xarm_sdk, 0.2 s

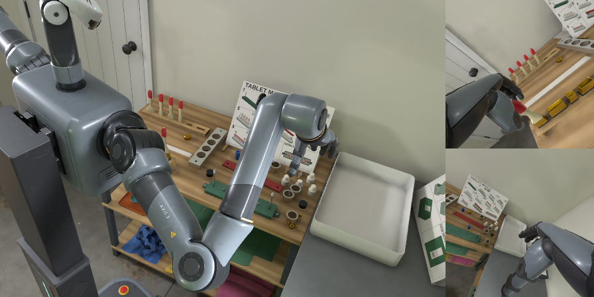R 355 -492 544, 0 0 -100, 100 0 0, 96, tips 17 -13 122, 29 106 123, 6 107 125, -18 107 121. L 390 417 189, 6 1 -100, -97 -21 -6, 36, tips 16 -20 123, 26 -73 124, 6 -73 124, -13 -40 66. Base. Camera -326 -771 1161, 60 47 -65, 66 -75 7
right.set_servo_cartesian([355.3, -491.6, 543.7, -180.0, 0.0, 90.0])
right.set_gripper_position(850)
right.move_thumb(16.8, -12.7, 121.9)
right.move_index(29.1, 106.0, 123.5)
right.move_middle(5.6, 107.0, 124.6)
right.move_ring(-18.0, 106.8, 121.1)
left.set_servo_cartesian([389.7, 417.2, 189.4, -176.5, -0.3, -77.6])
left.set_gripper_position(322)
left.move_thumb(16.2, -20.3, 123.1)
left.move_index(25.9, -73.4, 124.3)
left.move_middle(5.6, -72.8, 124.4)
left.move_ring(-13.1, -40.3, 66.2)
base.move(0.0, 0.0, 0.0)

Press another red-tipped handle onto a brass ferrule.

right.set_servo_cartesian([355.0, -491.7, 543.7, -180.0, 0.0, 90.0])
left.set_servo_cartesian([389.8, 417.2, 193.4, -176.5, -0.3, -77.6])
left.set_gripper_position(323)
left.move_thumb(16.4, -20.2, 123.1)
left.move_index(25.8, -73.6, 124.1)
left.move_middle(5.6, -72.9, 124.4)
left.move_ring(-13.3, -40.2, 65.8)
